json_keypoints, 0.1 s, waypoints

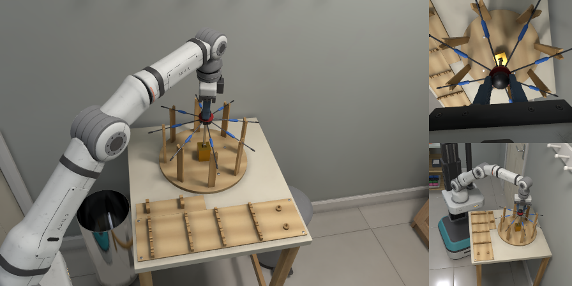R 675 248 204, 0 0 -100, 51 86 0, 31. Camera 235 -482 880, 40 61 -69, 87 -50 6
{"arm": {"points": [675.6, 248.7, 324.5, 662.6, 226.6, 204.6, 688.2, 270.3, 204.4]}}

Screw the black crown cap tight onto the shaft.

{"arm": {"points": [676.3, 248.3, 324.3, 654.7, 239.5, 204.4, 697.1, 257.1, 204.2]}}
